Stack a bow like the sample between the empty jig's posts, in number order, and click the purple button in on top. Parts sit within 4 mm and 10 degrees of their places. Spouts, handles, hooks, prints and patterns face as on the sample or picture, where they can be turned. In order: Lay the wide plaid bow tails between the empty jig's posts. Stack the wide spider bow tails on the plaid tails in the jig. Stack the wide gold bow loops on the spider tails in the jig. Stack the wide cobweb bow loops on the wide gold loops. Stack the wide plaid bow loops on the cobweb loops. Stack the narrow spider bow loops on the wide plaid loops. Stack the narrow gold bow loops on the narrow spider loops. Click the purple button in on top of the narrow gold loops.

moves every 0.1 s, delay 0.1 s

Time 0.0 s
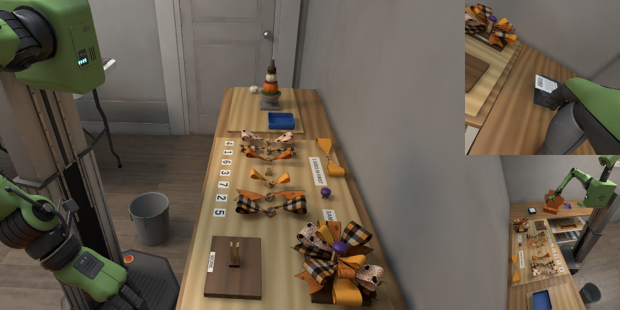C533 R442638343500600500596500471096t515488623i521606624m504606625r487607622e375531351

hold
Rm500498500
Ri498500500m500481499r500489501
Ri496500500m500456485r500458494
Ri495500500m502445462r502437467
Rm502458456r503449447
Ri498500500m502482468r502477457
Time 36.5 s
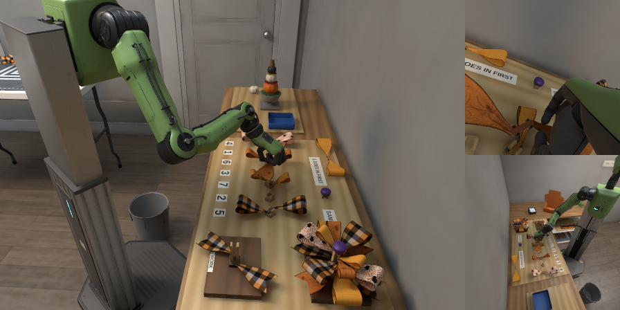C533 R533663495504600504592498461005t518531607i518560609m506544567r490541560e460613445

hold
hold
hold
B500500497
B500500489
B500500476
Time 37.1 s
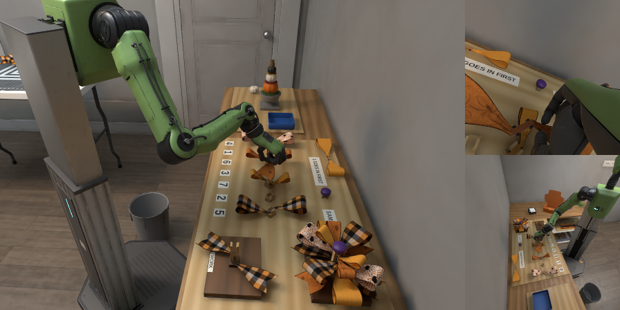C533 R534663492504600504592498461005t518531607i518560609m506544567r490541560e459613444

B500500463
R499500499 B500500451
B500500441
R499500499 B500500432
B500500426
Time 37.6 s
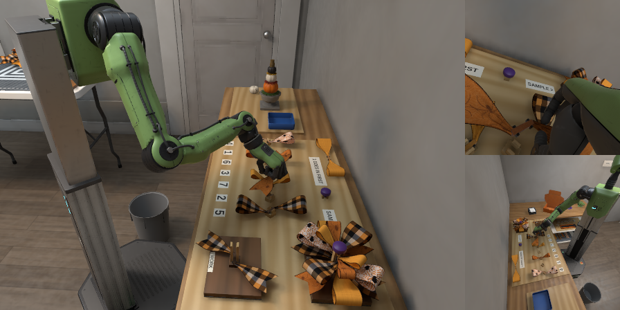C533 R530663467505600504584498445005t518531607i518560609m506544567r490541560e448613432

R500500499 B500500421
B500500419
B500500419
B500500421
B500500424
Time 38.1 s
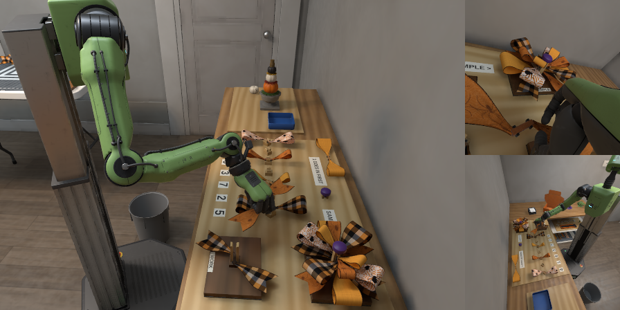C533 R514663426506600502565498424005t518531607i518560609m506544567r490541560e426613416

B500500431
B500500439
B500500449
R500499501 B500500460
B500500473
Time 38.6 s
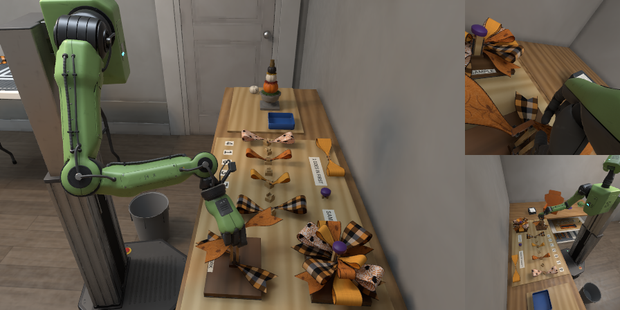C533 R495663400506600501547498412005t518531607i518560609m506544567r490541560e407613409

R501499501 B500500486
R502500501
Rt499503497
hold
hold
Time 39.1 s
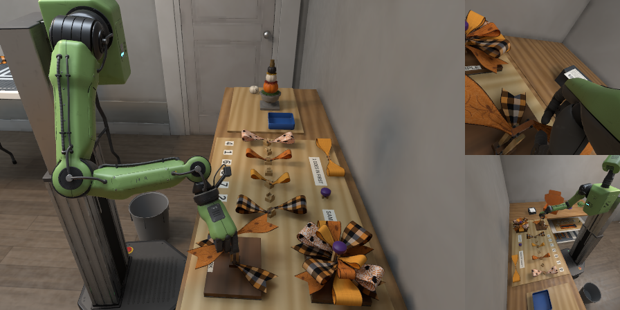C533 R494663398506600501546498411005t518531607i518560609m506544567r490541560e405613409

R500500500
R501504500499497502500
R502508500499495503500
R502510500500496502500
R501509501
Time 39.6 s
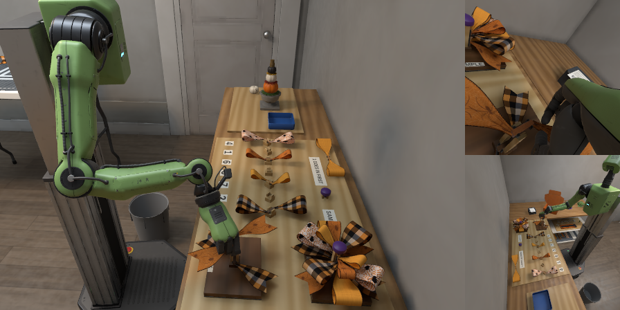C533 R495665398503600501550499413005t518532607i518560609m506544567r490541560e406614410

R499507500
R499506500501500500500
R500506500
R500506500
hold
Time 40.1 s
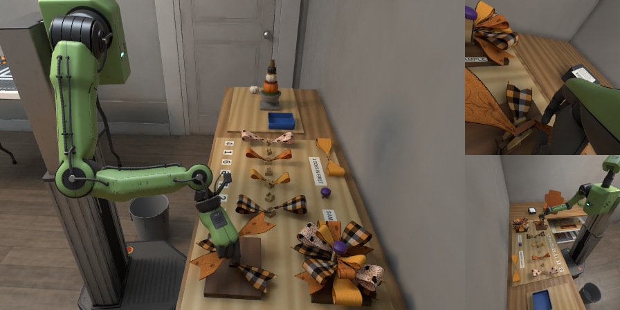C533 R494669398503600502550500414005t517532606i518560609m506544567r490541560e406615411

hold
hold
R500497500
R500493500
R500491500499500500500
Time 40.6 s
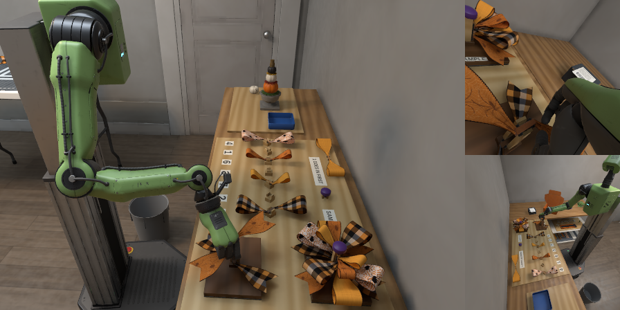C533 R494668398503600502550500413005t517532606i518560609m506544567r490541560e406614411

R500491500
hold
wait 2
R500500500500500500500
hold
R500500500500501501500
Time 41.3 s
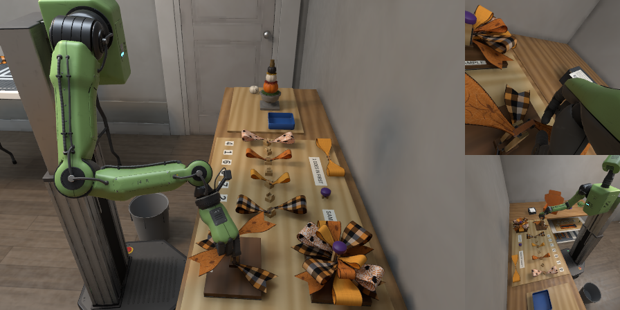C533 R494666398503600501550499413005t517532606i518560609m506544567r490541560e406614410

R500501500500502503500
R501501500500503503500
R501501500501503503500
R501502500
R500504500501501502500
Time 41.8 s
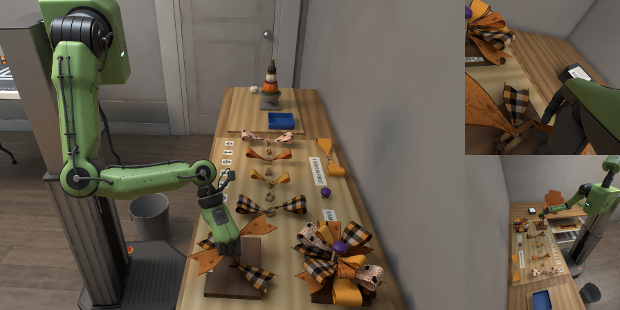C533 R494667398499600502546502411005t517532606i518560609m506544567r490541560e409615412

R500505500
R500505500
R500505500
R500505500501500499500
R500504500
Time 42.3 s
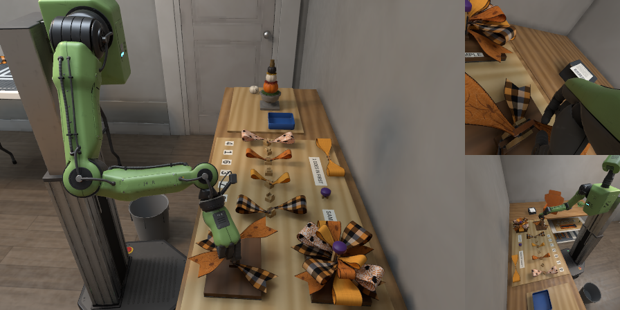C533 R494669398498600503546503411005t517532606i518560609m506544567r490541560e409616413

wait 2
R500500500
hold
R500502500
R500509500e500509500
R500518501e500518500
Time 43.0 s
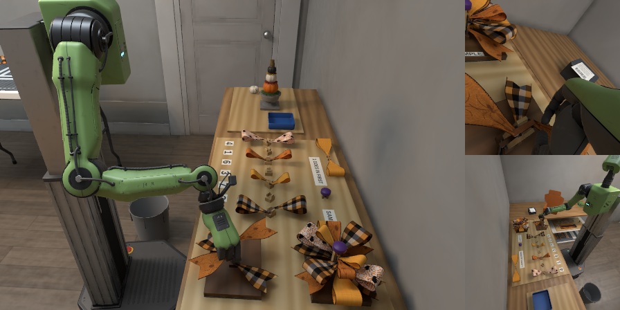C533 R494672398499600503546503411005t517532606i518560609m506544567r490541560e409617413

R500524501e500524501
R500524500t500502499e501524501
R500520500e501522500
R500512500e501515499
hold
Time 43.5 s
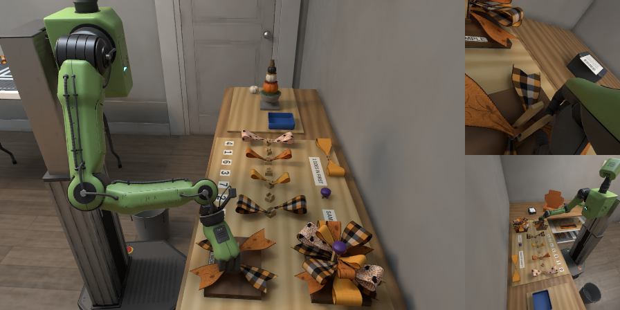C533 R494682398499600503546503411005t517532607i518560609m506544567r490541560e409628413

hold
hold
R500501500
hold
Rt500501499i500497498
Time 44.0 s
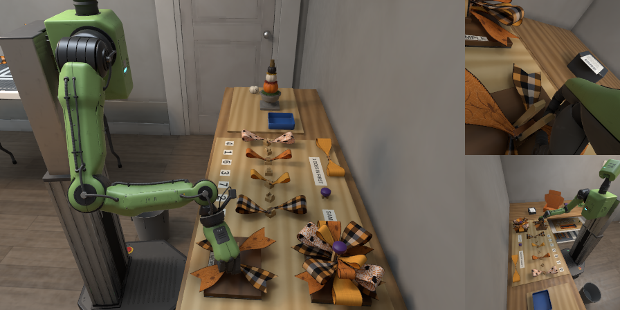C533 R494681398499600503546503411005t517532607i518560609m506544567r490541560e409628413

Rt499500500i500499500
Rt500498500i500501500
Rt500497501i500503500
Rt500495502i500504500
Rt500495501i499508500m500500502r500500502
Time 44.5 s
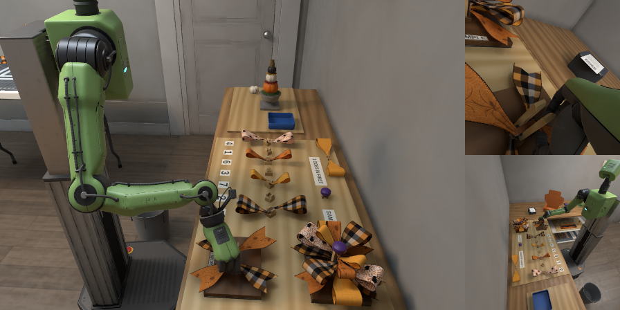C533 R494682398499600503546503411010t517528608i518563609m506544567r490541560e409628413

Rt500497499i499506500m500500504r500499504
Ri499503499m500500505r500499504
Rm500500505r500499504
hold
hold
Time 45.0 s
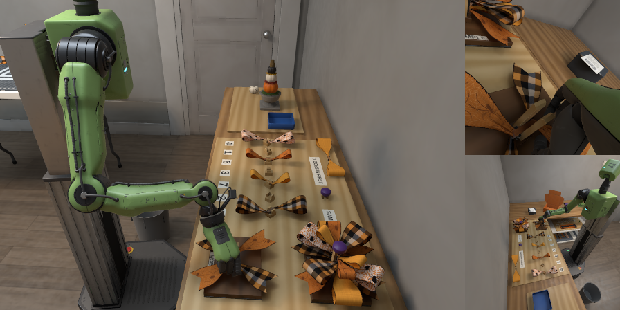C533 R494682398499600503546503411014t517526607i517567608m506543573r490540565e409628413

hold
hold
hold
hold
hold
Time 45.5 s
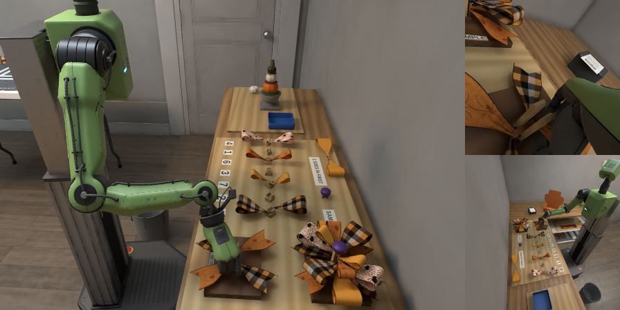C533 R494682398499600503546503411014t517526607i517567608m506543574r490540566e409628413

hold
hold
hold
hold
hold
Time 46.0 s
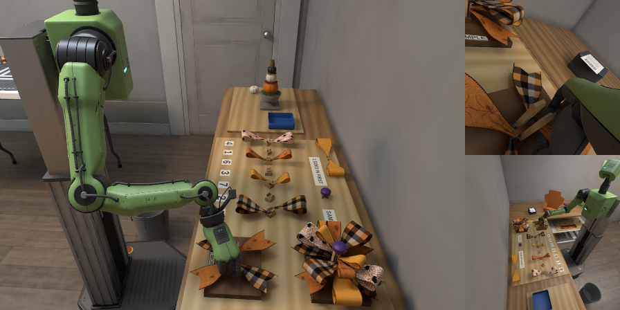C533 R494682398499600503546503411014t517526607i517567608m506543574r490540566e409628413

hold
hold
hold
hold
hold
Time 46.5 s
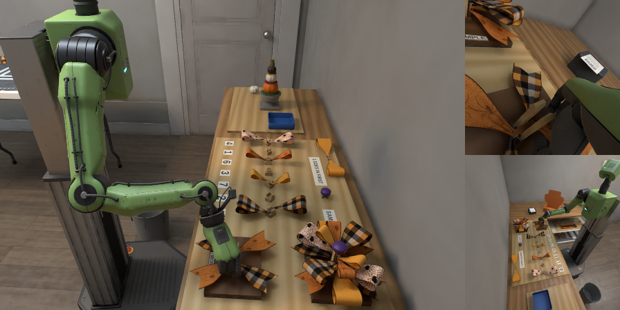C533 R494682398499600503546503411014t517526607i517567608m506543574r490540566e409628413

hold
hold
hold
hold
hold
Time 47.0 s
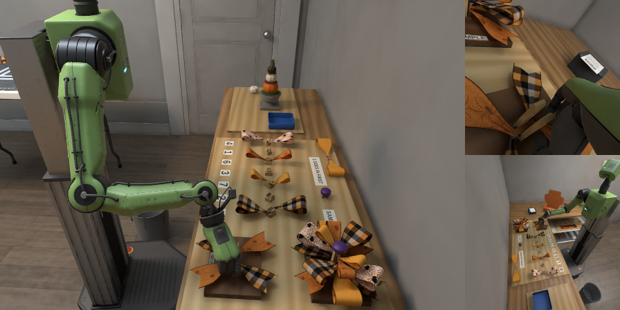C533 R494682398499600503546503411014t517526607i517567608m506543574r490540566e409628413

R500499500
R500492501499500500500
R500482501498500500500
R500469501496501500500
R501459501495502500500
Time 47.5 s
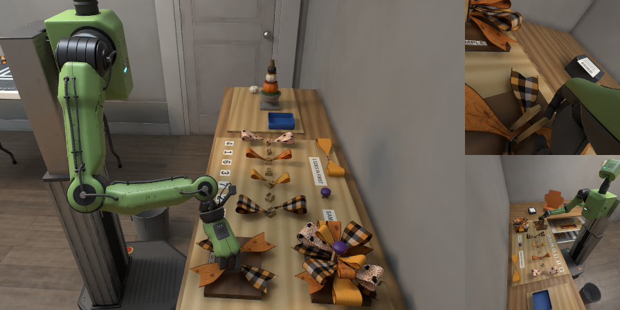C533 R494673398499600499545500411014t517526607i517567608m506543574r490540566e409626411

R502451500494502500500
R502448501494501500500
R501450501494501501500
R500455501495502501500
R499463501496502501500
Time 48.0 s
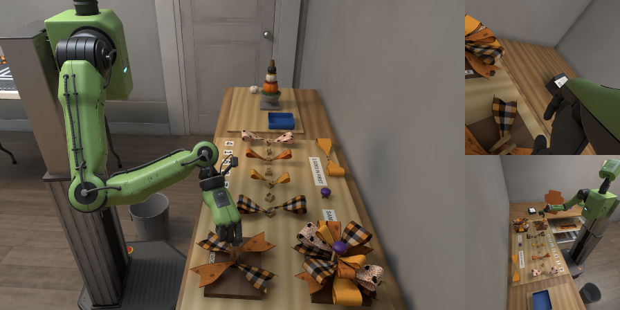C533 R495650398498600490543492410014t517526607i517567608m506543574r490540566e415621405

R498472501497501500500
R498484500
R499494500499500500500
hold
hold
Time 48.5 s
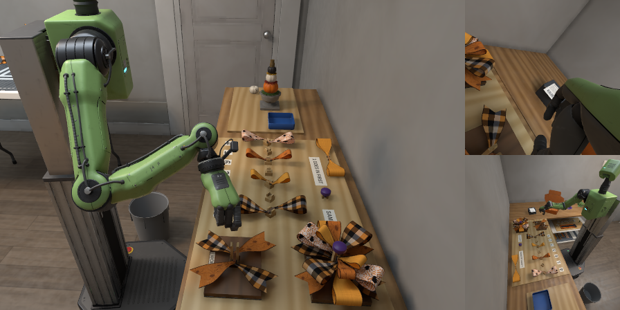C533 R494642398498599487542489410014t517526607i517567608m506543574r490540566e417619404

hold
hold
R500501500
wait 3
B500500502
B500500509
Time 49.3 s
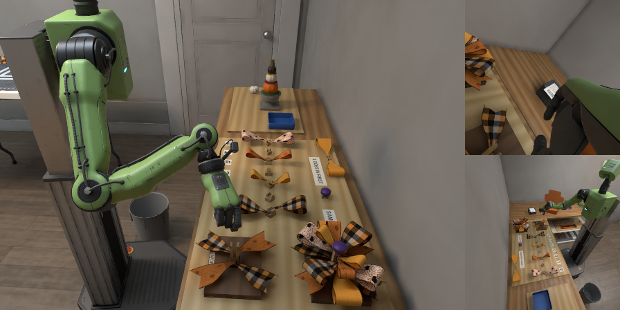C533 R494642398498599488542489410014t517526607i517567608m506543574r490540566e417619404

B500500520
R500500501 B500500532
B500500543
B500500553
R501500501 B500500561
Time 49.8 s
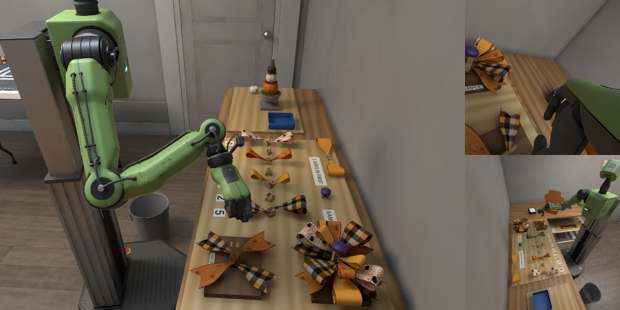C533 R506642413500599488553489416014t517526607i517567608m506543574r490540566e429620408

B500500568
R501499501500500500500 B500500574
R500499501 B500500579
B500500582
B500500584
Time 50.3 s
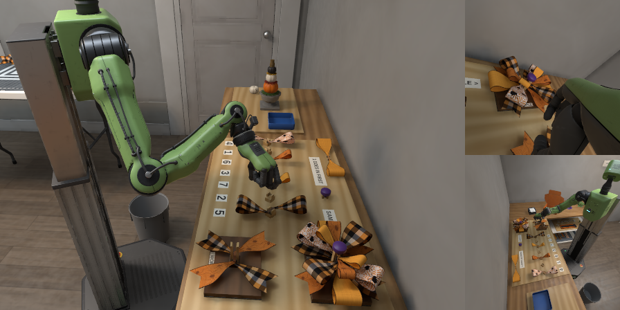C533 R523642444503599488571490431014t517526607i517567608m506543574r490540566e451620424

B500500584
B500500583
B500500581
B500500577
B500500571
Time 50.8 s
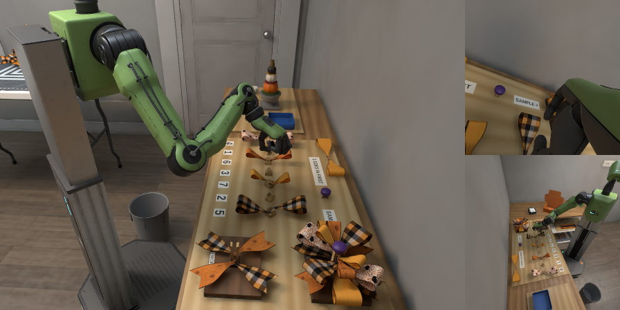C533 R534642488506599489588490455014t517526607i517567608m506543574r490540566e471620447

B500500563
B500500555
B500500546
B500500536
B500500525
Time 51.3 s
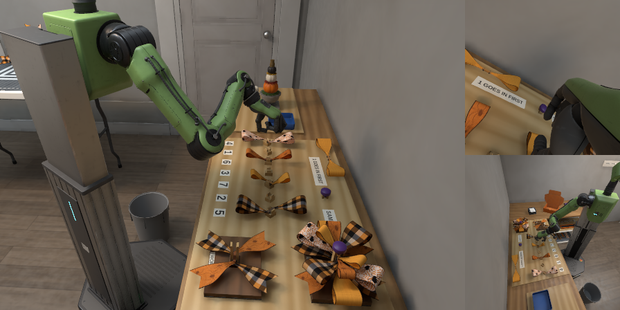C533 R533642520508599491596490475014t517526607i517567608m506543574r490540566e479620464

R500500499 B500500514
R500501498
hold
hold
hold
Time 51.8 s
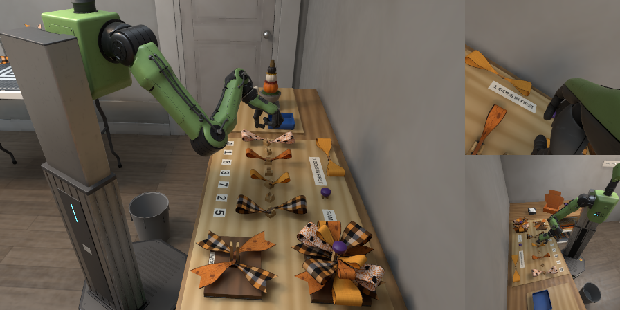C533 R532643523509599491597489477014t517526607i517567608m506543574r490540566e480619466

hold
Rt500500501i500501502m500500501
Rt501495508i500508510m499501511
Rt501482516i500522517m498512533
Rt499470516i502532514m499541547
Rt500470509i506527506m500554538
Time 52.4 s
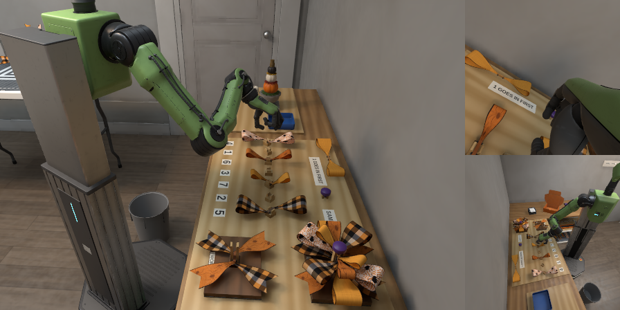C533 R532643523509599491597489477049t518509623i517591625m505555608r490540566e480619466

Rt498479501m502549518
Rt498490498i505505499m502528503
hold
Rm500504499
hold
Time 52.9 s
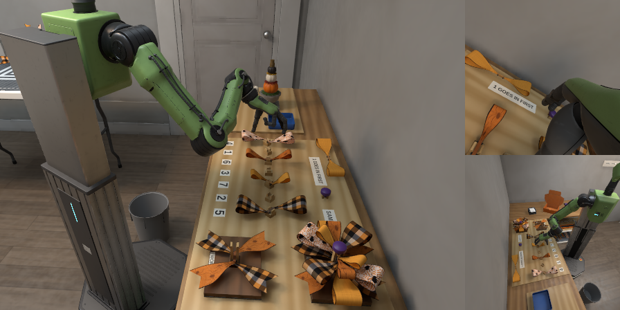C533 R532643523509599491597489477096t515488623i524606624m506606625r490540566e480620466

R500502500m500501500
R500507500e500507500
R500514500e500515500
R500521500e500521500
R500526500e499523499
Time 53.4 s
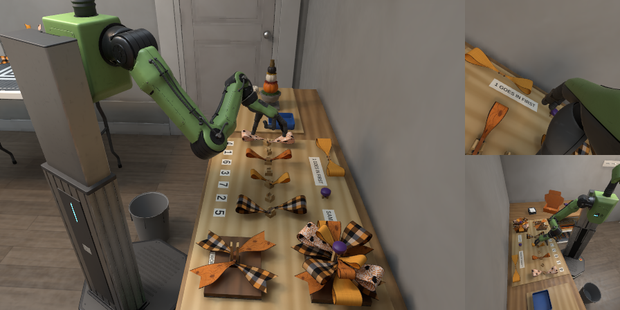C533 R532648523509599491597489477096t515487623i524606624m506607625r490540566e480624466

R500527500e498524499
R499525501e499524500
R499523501e500523500
R500524501e500523500
R500523500e500523500
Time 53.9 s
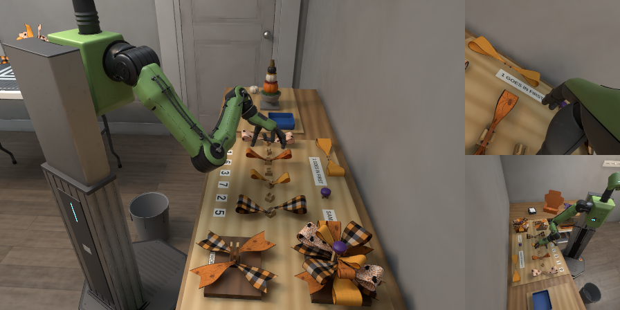C533 R532663523508599491597490477096t515487623i524606624m506607625r490540566e479637466

R500523500e500523500
R499523500e500523500
R500523501e500523500
R500522501e500523501
R500523501e500523500
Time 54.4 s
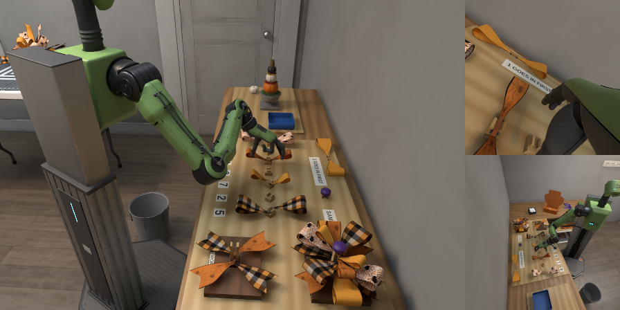C533 R532673523508599491597490477096t515487623i524606624m506607625r490540566e480649466

R499521500e501523500
R499516500e502520501
R500508500e502512501
Re501504501
hold
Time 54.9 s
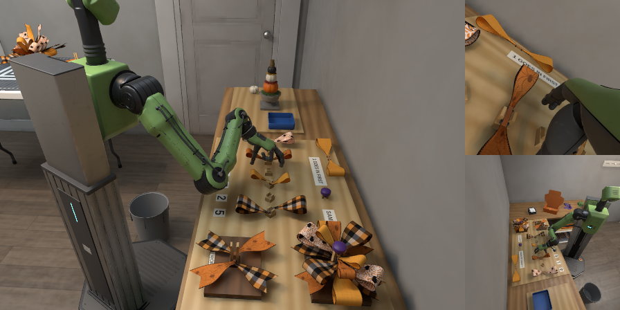C533 R532680523509599491597489477096t515487623i524606624m506607625r490540566e480657466

hold
hold
hold
R500491500499500499500t500508501i500493501m500491500
R503481501499500498500t500511501m500489500
R515476502498499496500t500508501i500493501m500495500
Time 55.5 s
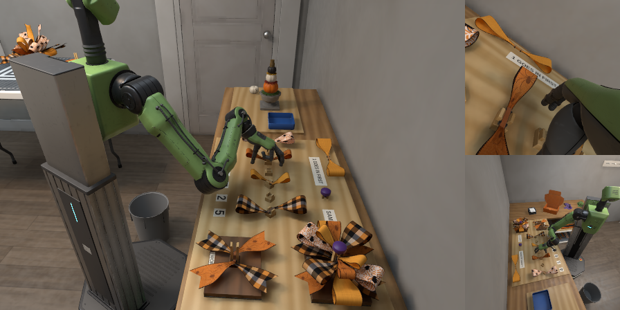C533 R533676523510599490597488477090t515494624i524600625m506599625r490540566e481656467

R529478502497497495500
R542488502496497496500t500505501i500496500m500497500
R551497501496498498500t500501500i500498500m500497500
R554503499496499500500t500504500i499500500m500499500
R554505497496499500500t500498500i500501500m500499500
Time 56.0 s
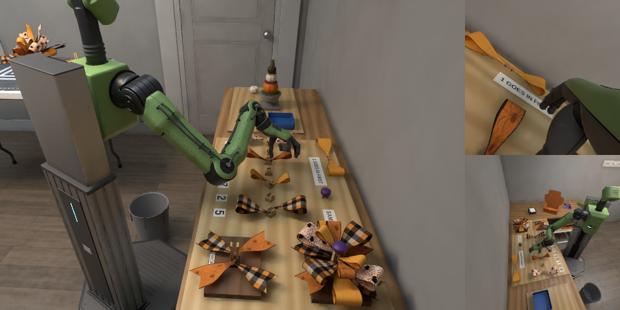C533 R557671523514598484597483482081t515500625i523596626m506596625r490540566e489651473

R554505495497498501500
R553505493497498501500t500498500i500499500m500499500
R551506493498498502500
R548506493499498503500
R544506493499497503500
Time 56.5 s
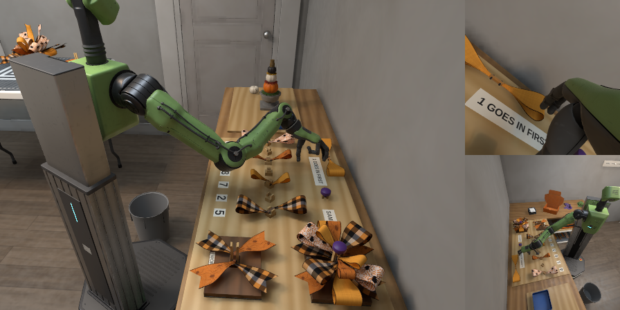C533 R583674520510598480598487485082t515498625i523595626m506595625r490540566e497644485

R539507493500496503500
R534508494500496503500
R529508495501496503500
R523509497501495503500
R517510499501495503500
